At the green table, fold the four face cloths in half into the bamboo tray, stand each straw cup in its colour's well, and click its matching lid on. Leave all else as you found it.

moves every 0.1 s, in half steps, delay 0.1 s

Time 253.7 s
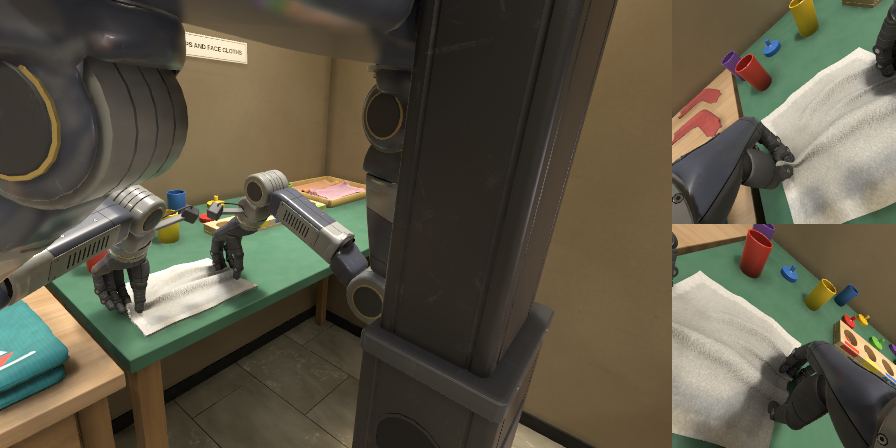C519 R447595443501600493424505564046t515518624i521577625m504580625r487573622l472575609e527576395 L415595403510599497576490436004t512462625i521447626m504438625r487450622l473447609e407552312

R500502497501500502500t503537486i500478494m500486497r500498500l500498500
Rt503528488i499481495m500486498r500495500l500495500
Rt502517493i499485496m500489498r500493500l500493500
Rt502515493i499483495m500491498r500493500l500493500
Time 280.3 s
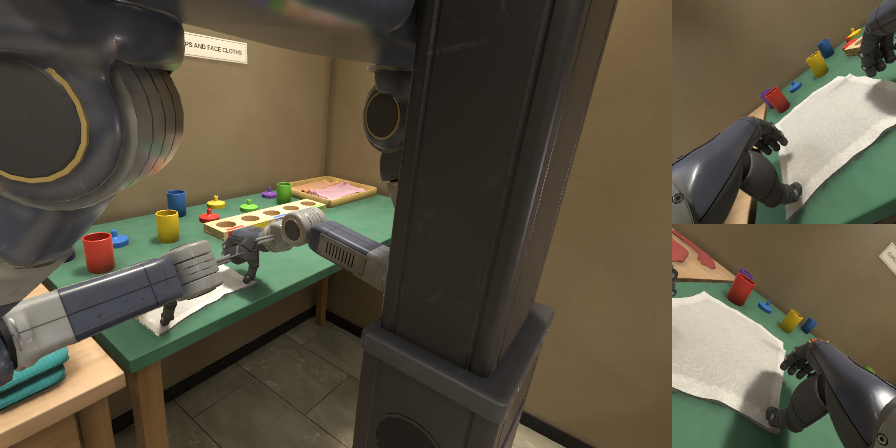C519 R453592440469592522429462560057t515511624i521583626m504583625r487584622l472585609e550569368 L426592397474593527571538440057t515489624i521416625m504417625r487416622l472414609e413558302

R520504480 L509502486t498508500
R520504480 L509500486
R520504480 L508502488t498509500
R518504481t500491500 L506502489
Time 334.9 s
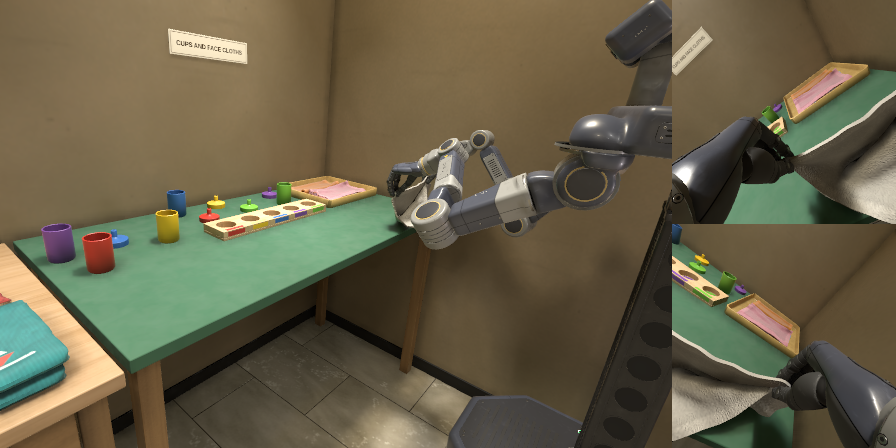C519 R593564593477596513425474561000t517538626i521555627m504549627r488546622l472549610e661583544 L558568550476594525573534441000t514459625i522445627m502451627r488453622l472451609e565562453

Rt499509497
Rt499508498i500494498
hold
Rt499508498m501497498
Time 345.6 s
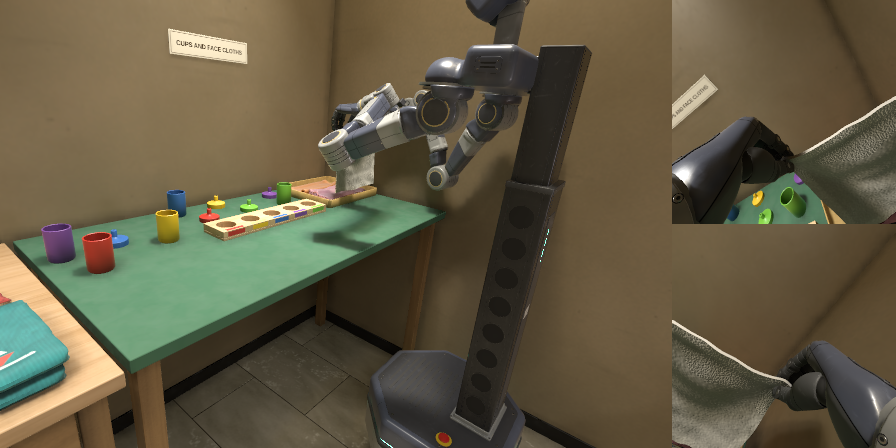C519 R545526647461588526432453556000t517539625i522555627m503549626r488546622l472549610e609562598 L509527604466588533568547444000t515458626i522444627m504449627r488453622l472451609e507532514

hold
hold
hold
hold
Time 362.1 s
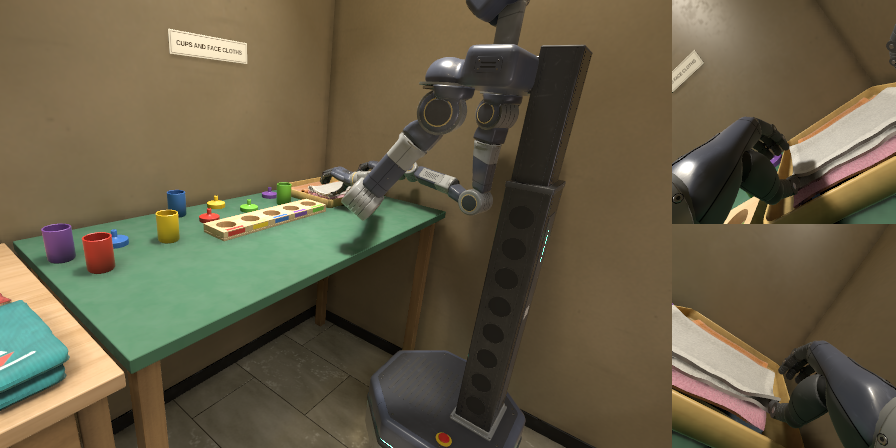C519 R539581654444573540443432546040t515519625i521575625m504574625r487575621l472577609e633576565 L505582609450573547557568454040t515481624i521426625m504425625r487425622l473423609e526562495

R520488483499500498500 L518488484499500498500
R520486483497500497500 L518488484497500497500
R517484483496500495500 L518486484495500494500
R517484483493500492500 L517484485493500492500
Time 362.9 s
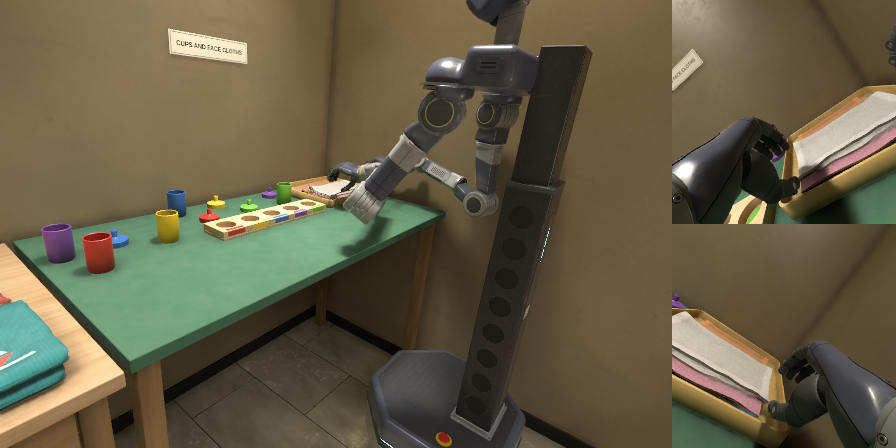C519 R545576648450579535438439550040t515519625i521575625m504574625r487575621l472577609e635576562 L511577603456579542561561450040t515481624i521426625m504425625r487425622l473423609e527563493

R506492495 L506492495
hold
hold
hold
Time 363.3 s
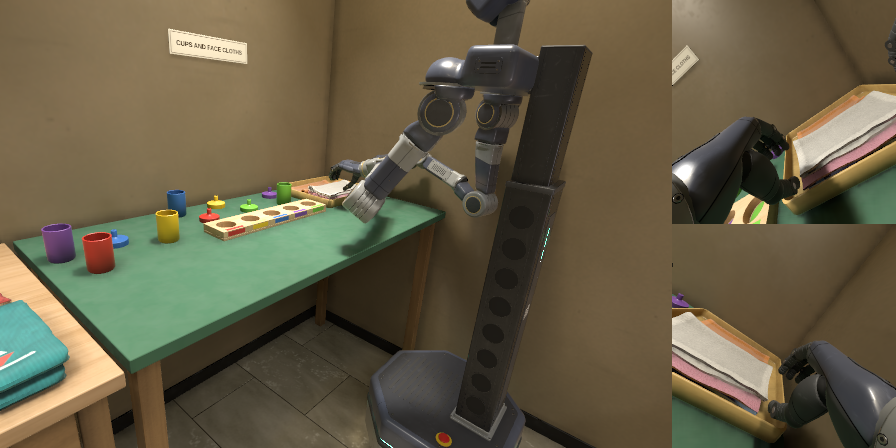C519 R547575647453582533437442552040t515519625i521575625m504574625r487575621l472577609e635576562 L513575602458582540563557448040t515481624i521426625m504425625r487425622l473423609e526563494

hold
R499486496497500497500t500497500i500503500m500504500r500503500l500504500 L498486491497500497500t500504500i500496500m500496500r500496500l500496500
R499474493493500492500t500488500i500512500m500512500r500512500l500512500 L495474483495500494500t500513500i500488500m500487500r500487500l500487500
R496466490494502490500t500480500i500519500m500520500r500518501l500517498 L493466477492500491500t500520500i500480500m500480500r500483501l500481497
R496464490494502490500t500479500i500518500m500520500r500520500l500516496 L492462475492500491500t500520500i500481500m500480500r500482500l500484495e479486497
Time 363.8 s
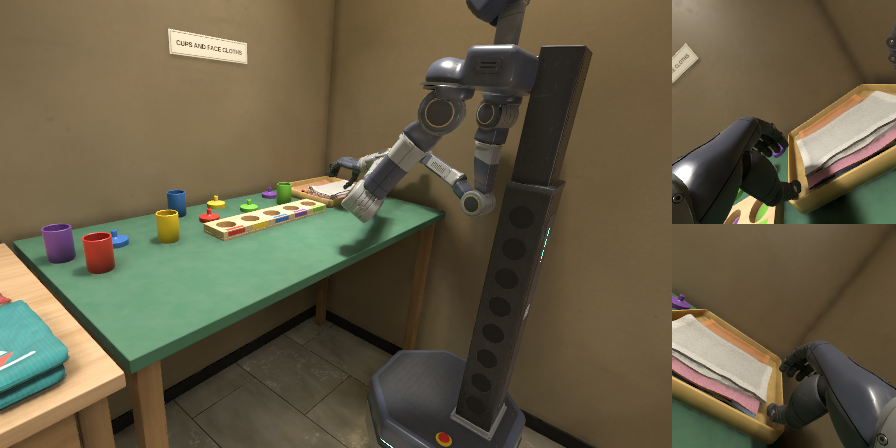C519 R546571646457585530434447554063t515508625i521586626m504586626r487586622l472589609e633576566 L512571599462585537565553446064t515493625i521413625m504413625r487413622l472409609e525562493

R498464489492500491500i500513500 L488460471492500491500i500488500r500487499
R498464489491502489500l500506498 L486462469491500489500i500495500
R495468488492502488500r500502500 L485466465491500489500
R495474488494500490500 L480472462492500491500
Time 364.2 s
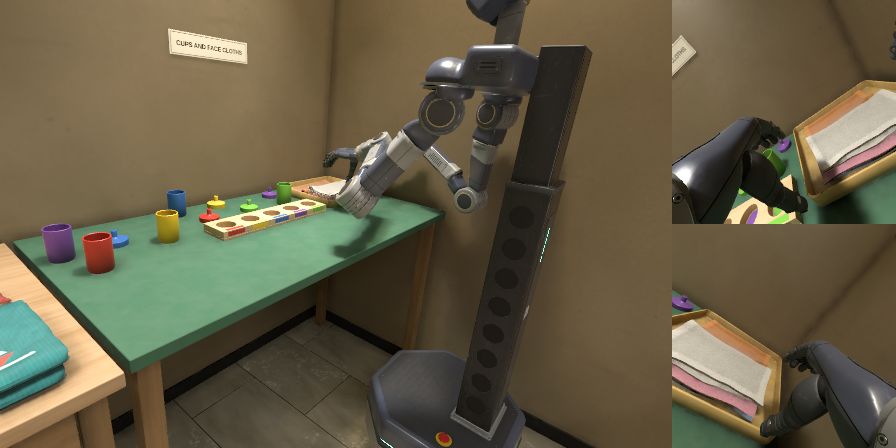C519 R546564643464590526431456558090t515494625i521600626m504599626r487599621l472599605e628575573 L509563592469590531569544443090t515506624i521401625m504401625r487401621l473402606e521559492

R495480488493500492500 L477478459492500491500
R494482490493500492500 L476480457492500494500e485490476
R494484490495500491500 L473480454492500494500e485490474
R494486490495500491500 L471482451493500492500e488492471
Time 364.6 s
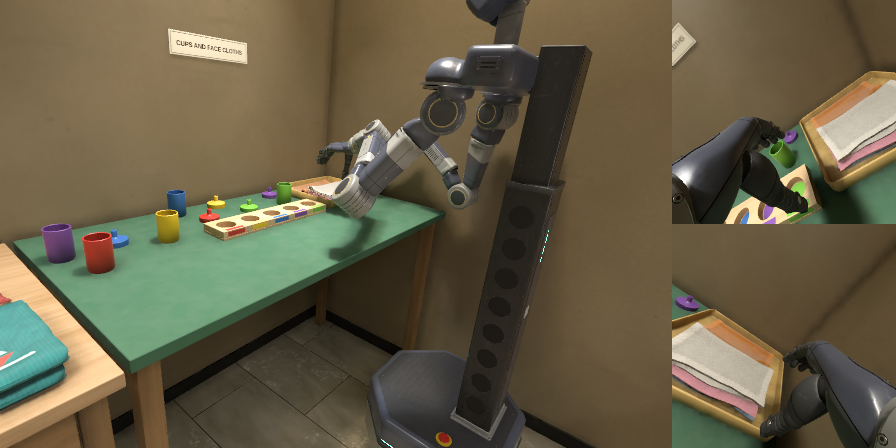C519 R545560641469593522429463560090t515494625i521600626m504599626r487600622l472598606e625574578 L504559584473593526571538440090t515506624i521401625m504401625r487401621l473402606e519558488

R495486491495500491500 L469484450493500492500
R495486491495500491500 L466484450492500494500
R494486490495500491500 L465486448492500494500
R495488491493500492500 L465488445493498492500
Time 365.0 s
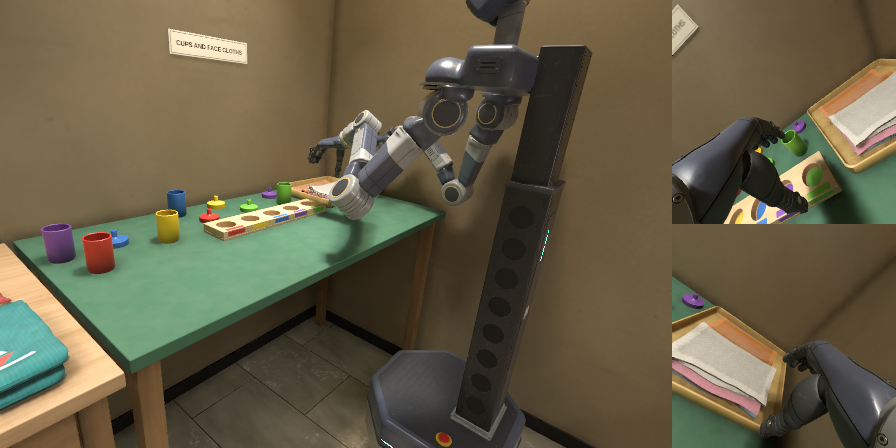C519 R543557639477596517427471561090t515494625i521599626m504599626r487600622l472598606e619571585 L496555572479596520573529438090t515506624i521401625m504401625r487401621l473402606e517557479

R496490493495500494500 L465488445495498494500e495492464
R495492491498500494500 L464490447493500495500
R495492491498500494500 L462492448495500497500
R496494493 L462494448496500498500
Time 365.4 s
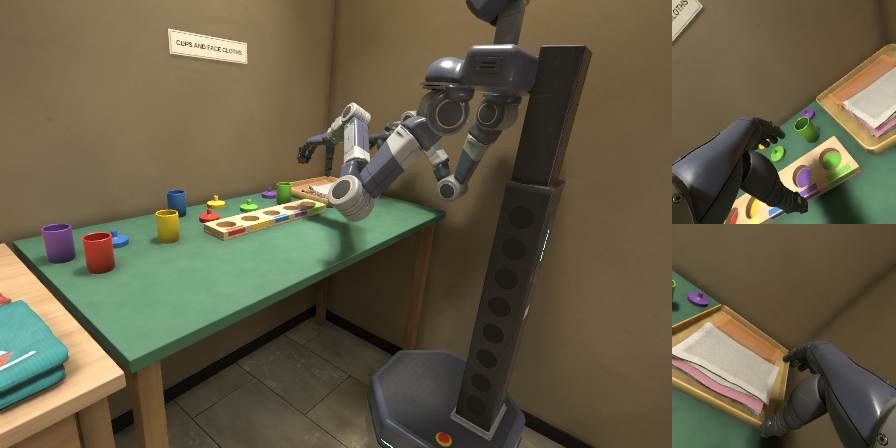C519 R542556637481597515425476562090t515494625i521599626m504599626r487600622l472598606e617570587 L489554561483597516574524438090t515506624i521401625m504401625r487401621l473402606e516556473

R496494495497500497500 L465494451497500497500
R499496496 L468494454
R499498496500500497500 L467496457497498500500e503494470
R499498496 L470498460e502492472
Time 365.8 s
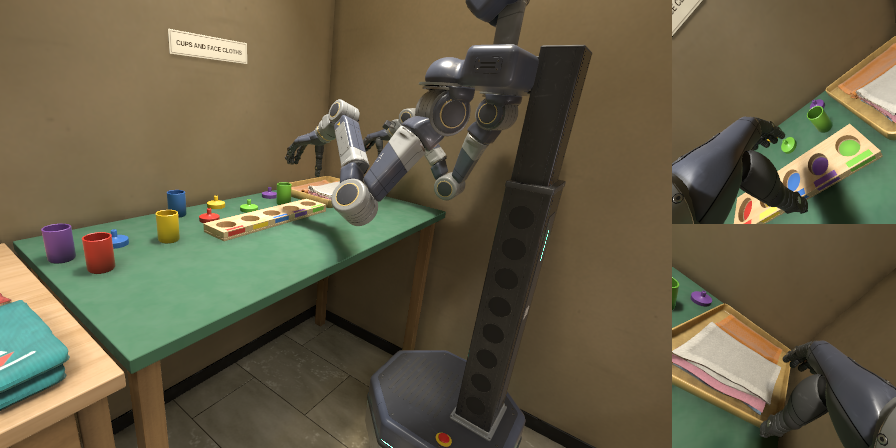C519 R541555636484598513425479562090t515494625i521599626m504599626r487600622l472598606e614568589 L480553550484598514575521437090t515506624i521401625m504401625r487401621l473402606e519556464

R499498496 L474498464
R500498497 L476498470
L488498484
R502498499 L499500496
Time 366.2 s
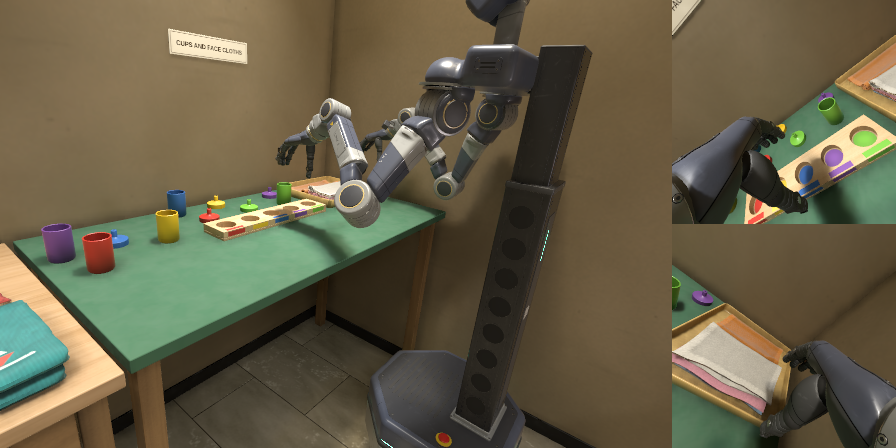C519 R540555636484598513425479562090t515494625i521599626m504599626r487600622l472598606e614568589 L475552544484598514575521438090t515506624i521401625m504401625r487401621l473402606e520556460

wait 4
R503500500
L504498499
hold
R503500500
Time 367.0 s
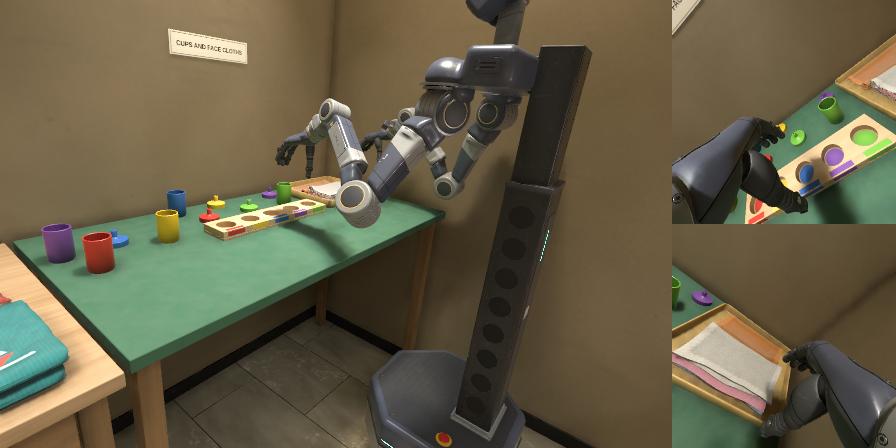C519 R541555636484598513425479562090t515494625i521599626m504599626r487600622l472598606e614568589 L475553543484598514575521438090t515506624i521401625m504401625r487401621l473402606e520556460

hold
hold
B501503500
B502510500
B505521500
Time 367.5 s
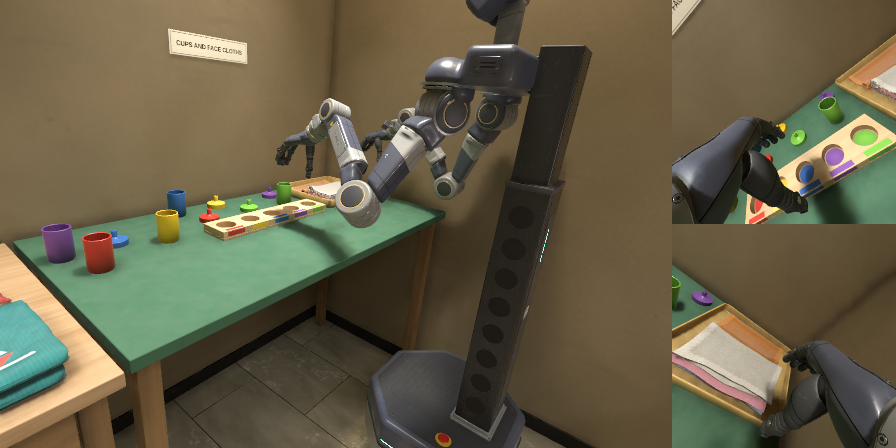C519 R540555635484598513425479563090t515494625i521599626m504599626r487600622l472598606e613568588 L474552543484598514575521438090t515506624i521401625m504401625r487401621l473402606e519556459

R498498494 B507533500
B509543499
B511550499
B513556499
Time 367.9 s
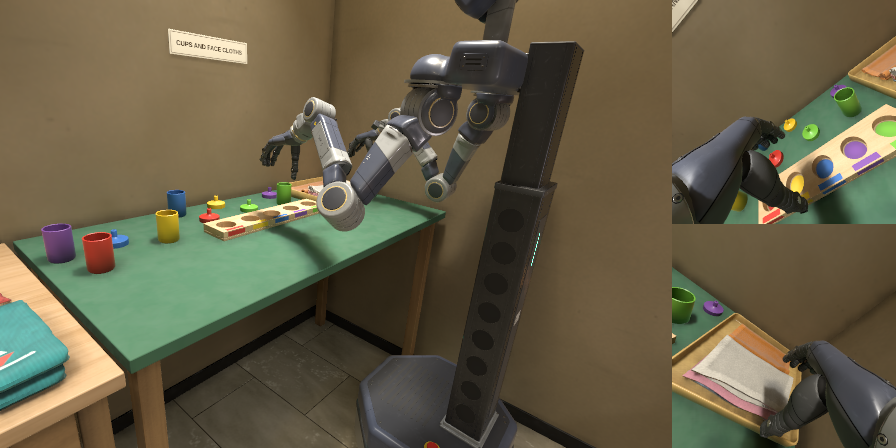C519 R525555624484598513425479563090t515494625i521599626m504599626r487600622l472598606e599568577 L459553531484598514575521437090t515506624i521401625m504401625r487401621l473402606e504556448

B514560500
B514562500
B513561499
B513559499
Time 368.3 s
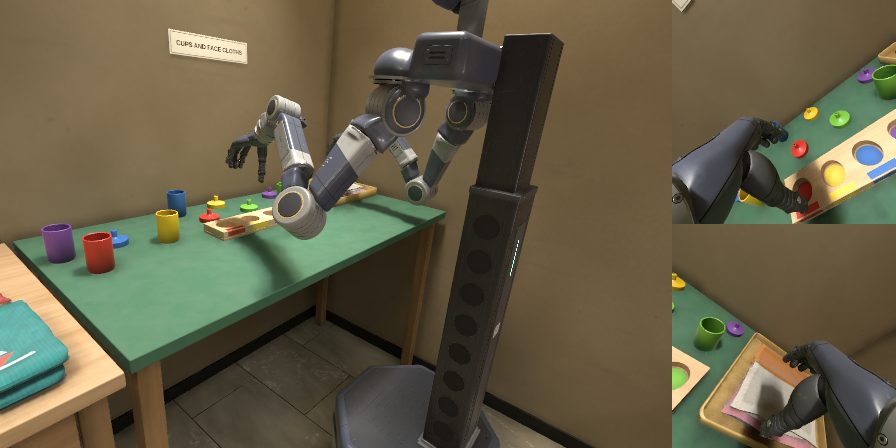C519 R503555607484598513425479563090t515494625i521599626m504599626r487600622l472598606e577568560 L437553515484598514575521437090t515506624i521401625m504401625r487401621l473402606e482556431

B512554500
B511547500
B509539499
B506530499
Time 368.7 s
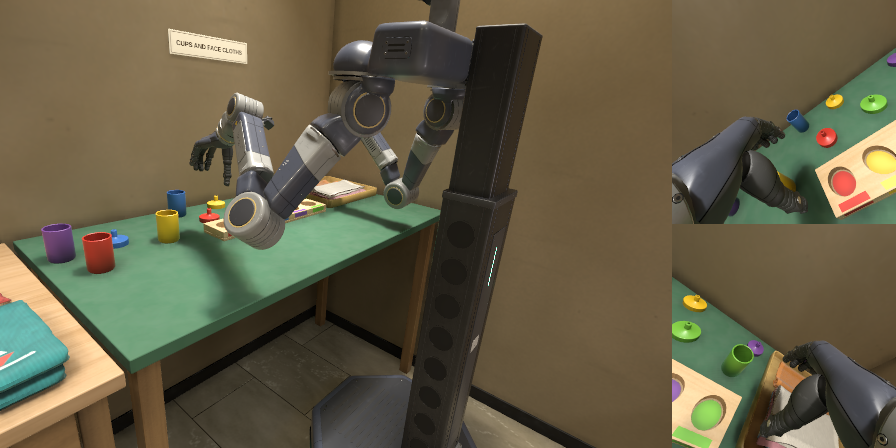C519 R487555594484598514425479563090t515494625i521599626m504599626r487600622l472598606e563568549 L421553502484598514575521437090t515506624i521401625m504401625r487401621l473402606e468556420

B504519500
B502508500
hold
hold
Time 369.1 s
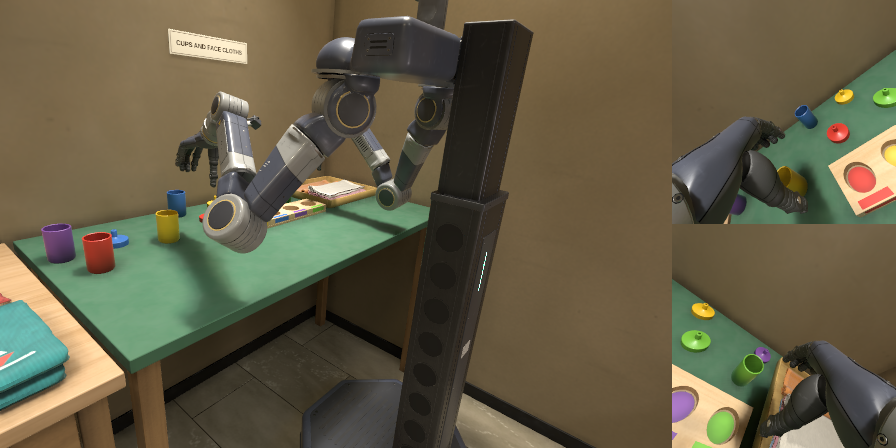C519 R482555590484598514425479563090t515494625i521599626m504599626r487600622l472598606e556568543 L416553498484598514575521437090t515506624i521401625m504401625r487401621l473402606e460556415

hold
hold
hold
hold
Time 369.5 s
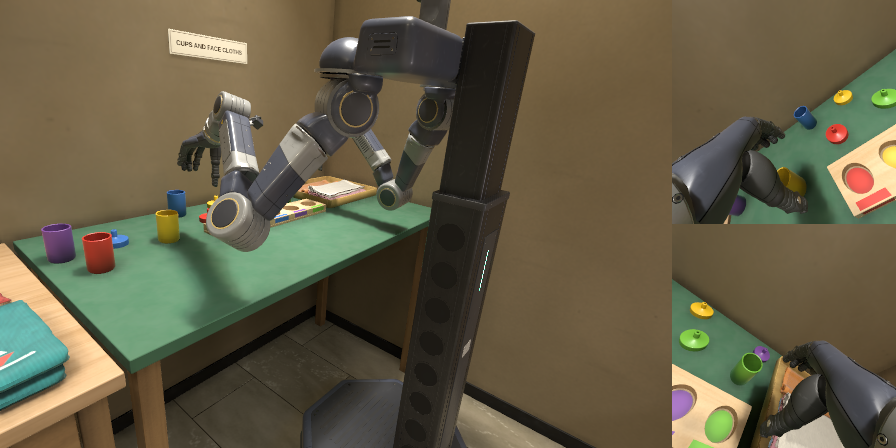C519 R482555591484598513425479563090t515494625i521599626m504599626r487600622l472598606e556568543 L416553499484598514575521437090t515506624i521401625m504401625r487401621l473402606e461556415

hold
hold
hold
Rt500499500i500502500m500501500r500494500l500501500
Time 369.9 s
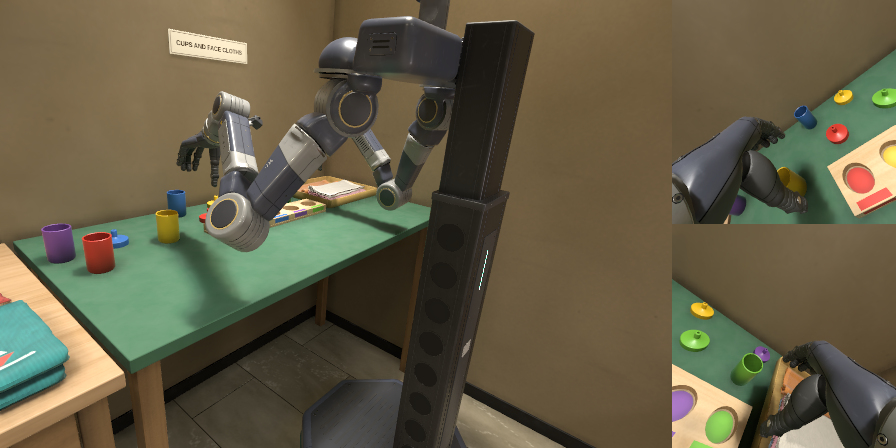C519 R482555591484598514425479563090t515494625i521599626m504599626r487600622l472598606e556568543 L416553498484598514575521437090t515506624i521401625m504401625r487401621l473402606e461556415

Rt500496499i501504499m501504500r500470495l502484504
Rt500495499i502505499m501506500r501448474l506454496
Rt500495499m502506500r503451450l507442470
Rr501473456l503463454
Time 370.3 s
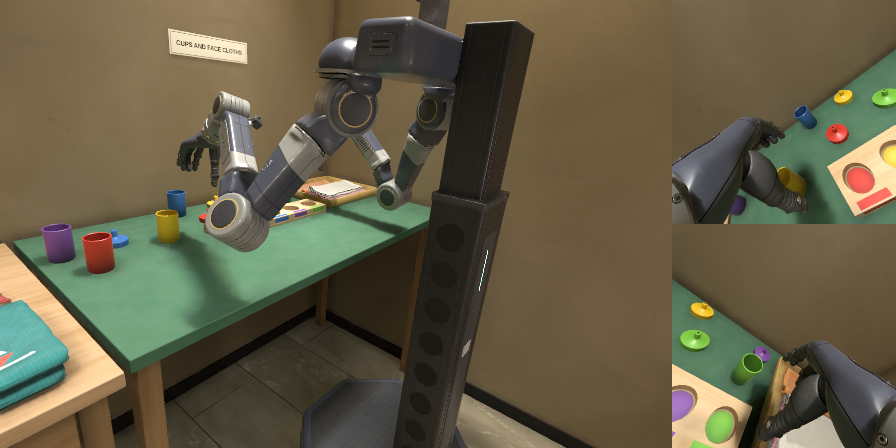C519 R482555590484598514425479563096t515490624i523602625m505604626r489554605l477563607e556568543 L416553498484598514575521437090t515506624i521401625m504401625r487401621l473402606e461556415

Ri501503499r501494474l501488464
Rr501500491l500501484
Rr500501496l501500497
Rr500500498l501500498
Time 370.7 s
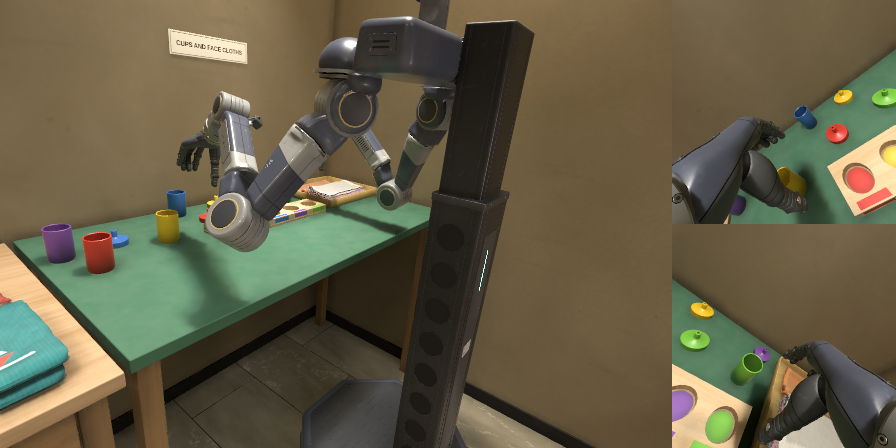C519 R482555590484598514425479563096t515488623i524606624m506606626r490540567l479538563e556568543 L416553498484598514575521437090t515506624i521401625m504401625r487401621l473402606e461556415

Rr500500499l501500498 Lt500502500i501498500m501499500r500506501
Lt500504499i502496499m501497500r500529496l501516504
Rl500500498 Lt500505499i502495499m502495500r501551474l505545496
Lt500505499i502495499m502494500r503549451l506557470
Lr505526452l505537450
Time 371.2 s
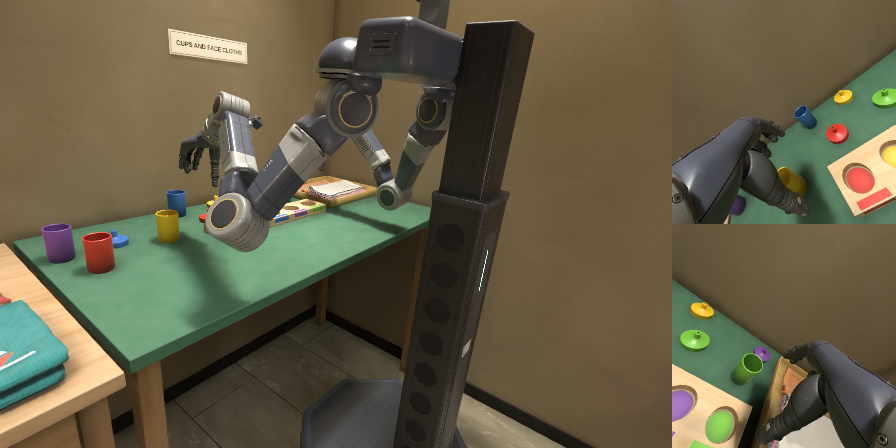C519 R482555590484598514425479563096t515488623i524606624m507606626r490540566l479539561e556568543 L416553498484598514575521437096t515510624i523396625m505396625r486445605l475439609e461556415

Lr502506473l502509461
Lr500501495l500498483
Lr499500497l500499495
R494500502499500499500t500509501i500492501m500493499 L495500497499500499500t500490501i500508501m500508500
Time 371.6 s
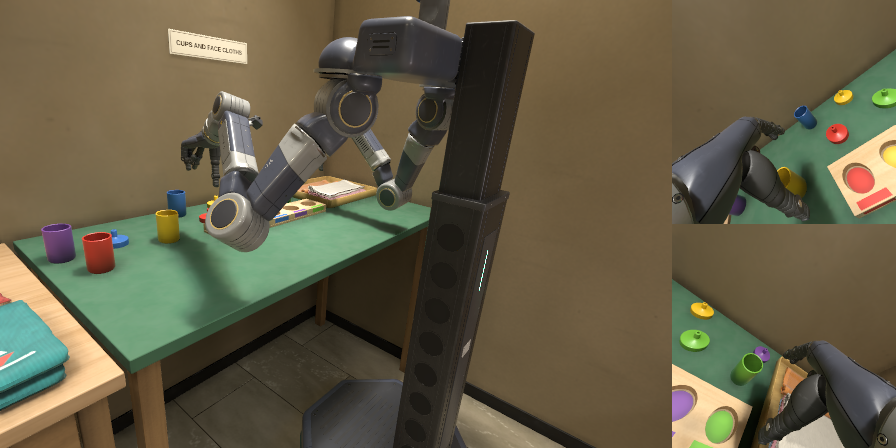C519 R482555590484598514425479563096t515488623i524606624m507606626r490540566l479539560e556568543 L416553498484598514575521437096t515512623i524394624m506394625r491460569l478461562e461556415

R478500506497500497500i500488501m500488499 L478500493497500497500i500512501m500512500
R464502511496500496500t500508501m500490500 L464502489496500496500t500492501i500506500r500500499
R455504513495500494500t500502500i500500499m500499500 L455506486495500494500t500496500i500504500
R451508514493500493500t500510501i500503500m500496500r500500499l500501499 L451510484493500493500
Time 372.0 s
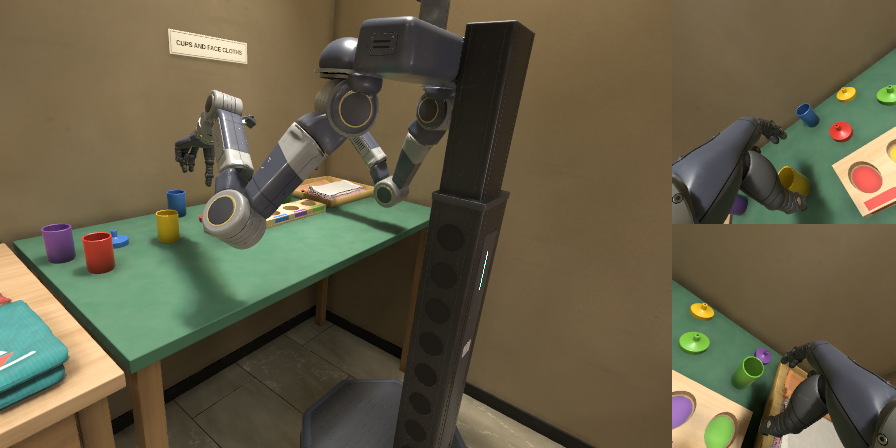C519 R476556592487599511425483563082t515497624i524594626m506595625r490540566l479539560e550565547 L410553497487598511575517437083t515503624i524404625m506405625r490460566l478461560e458553414

R451514514493500493500t500502500i500499500m500499500r500501500 L451514484493500493500i500502500
R454518514495500494500t500504500m500497500r500500499 L454520487493500493500
R461522513495500494500t500497499i500498499m500501500r500500501 L459524491492500494500
R468524512495500494500 L468530491493500495500
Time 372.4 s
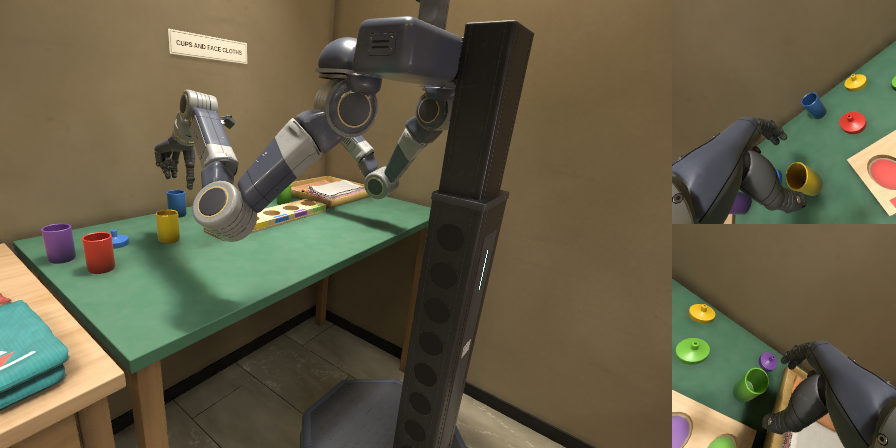C519 R466559595493600506424491564077t515502625i524594626m506594625r490540566l479539559e543560551 L399558494493600506576509436080t515500624i524406625m506405625r490460566l478461560e454549415

R474528510495500494500t500497500 L475532493495500494500
R481530509495500494500 L482534495495500494500e496496501
R487534506496500496500 L487538498496500496500e499500501
R491536505497500497500 L492540500497498497500e505506503
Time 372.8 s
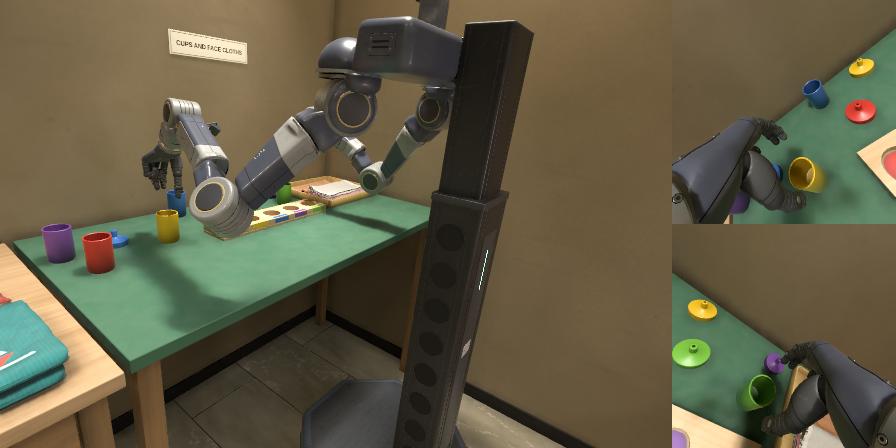C519 R460566598498600501423498564080t515499624i524594625m506595625r490540567l479539559e541557552 L394565492498600501576502435080t515500624i524406625m506405625r490460566l478461560e453549415

R496534504 L497538500
R499524501499500499500 L499526499499500499500
L501512499
R503500500
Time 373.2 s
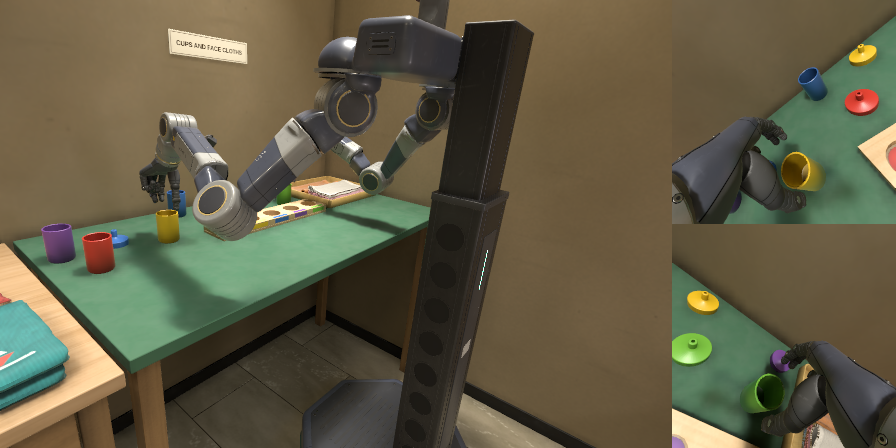C519 R459573598500600500423500564080t515499624i524594625m506595625r490540567l479539559e541558552 L393572492500600500577500436080t515500624i524406625m506405625r490460566l478461560e455550416

R503498500 L503498500
hold
hold
R503510500 L501510499
R503524500 L501522499
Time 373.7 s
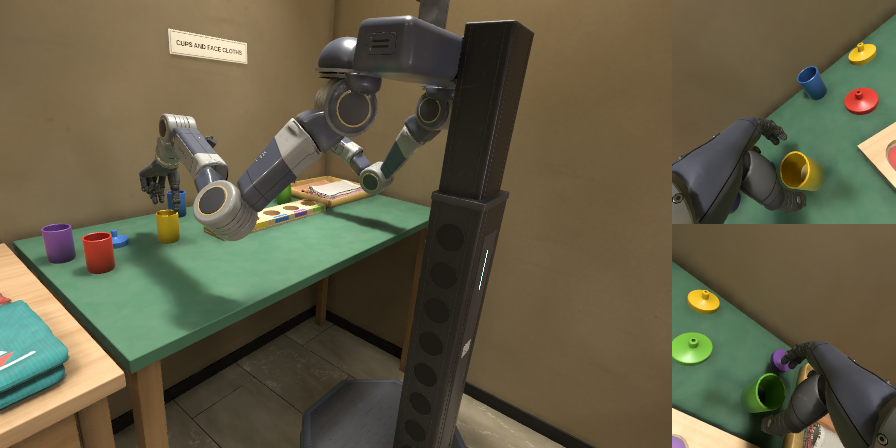C519 R459573598500600500423500564080t515499624i524594625m506595625r490540567l479539559e541558551 L393573492500600500577500436080t515500624i524406625m506405625r490460566l478461560e455551416

R504534499 L501532499
R503536497 L504536499
R503534497 L504534499
R501528499 L501526499
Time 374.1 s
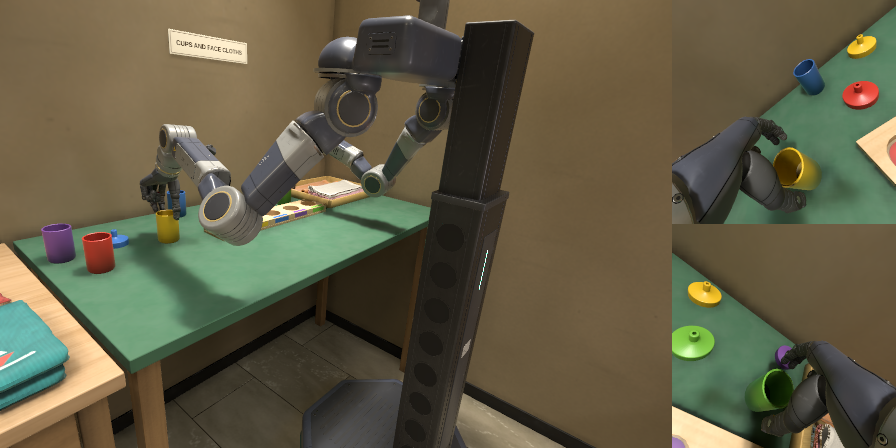C519 R459580598500600500423500564080t515499624i524594625m506595625r490540567l479539559e543561549 L393580492500600500577500436080t515500624i524406625m506405625r490460566l478461560e459554416

R503516500 L501514499
hold
L503498500
hold
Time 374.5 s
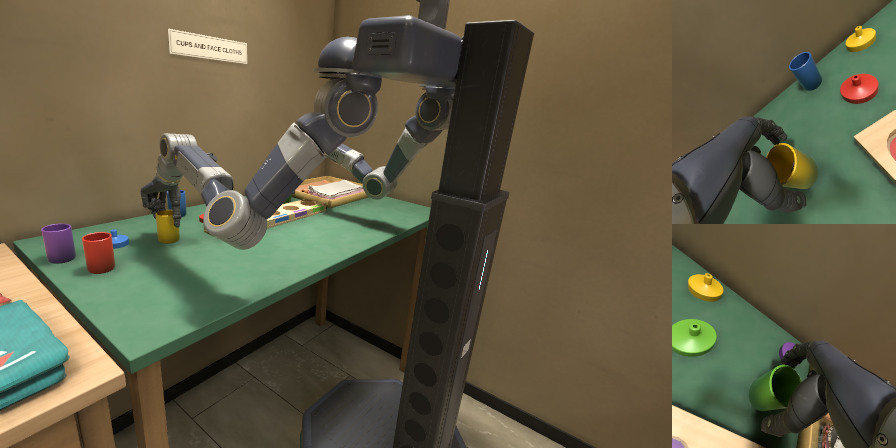C519 R459584598500600500423500564080t515499624i524594625m506595625r490540567l479539559e544561549 L393583492500600500577500436080t515500624i524406625m506405625r490460566l478461560e459555416

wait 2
Rt500508500i500490500m500491500 Lt500490500i500509500m500509500
Rt500512500i500487500m500488500 Lt500486500i500513500m500512500
Rt500512500i500487500m500488500 Lt500487500i500513500m500512500
Rt500511500i500489500m500488500 Lt500488500i500512500m500512500
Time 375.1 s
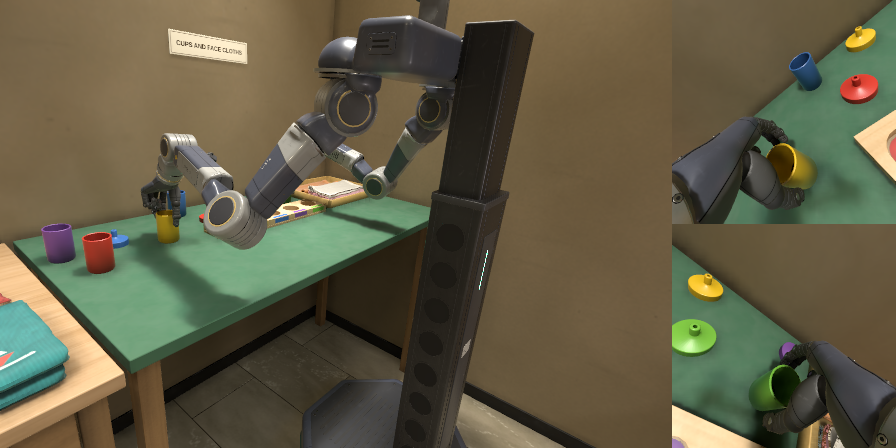C519 R459583598500600500423500564066t515506625i524585625m506587625r490540567l479539559e544561549 L393583492500600500577500436064t515492624i524414625m506413625r490460566l478461560e459555416

Rt500510500i500495500m500495500 Lt500498500i500501500m500501500
Rt500498500i500501500m500495500 Lt500495500i499500500m500500499r500500498l501500498
Rt500501500i500498500m500499500r500500499 Lt501489499i499502500m500502499r500500497
Rt501507499i499494499m500497499r500500497l500500499 Lt501488499i499505500m500504499r500500497l501500497
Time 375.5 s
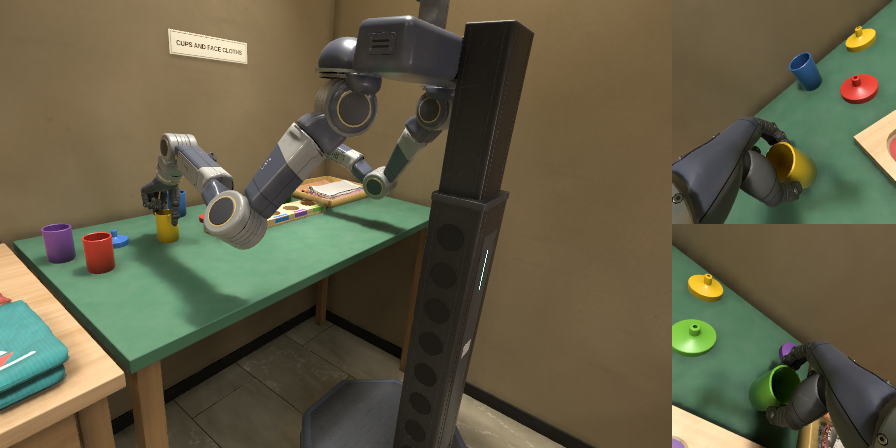C519 R459583598500600500423500564052t515511625i524579625m506578625r490540567l479539559e544561549 L393583492500600500577500436051t515485624i523420625m506419625r490460565l479461559e459555416

Rt501515498i499492499m500495498l501500497 Lt501487498i500509499m500509499r500500497
Rt501515498r500500497 Lt500487498i500510499r500500497l501500497
Rt501515498i499492499m500493499r500500497l501501497 Lr500500497
Ri499491499r500500497 Lt500486498i499508499r500500497l500500498
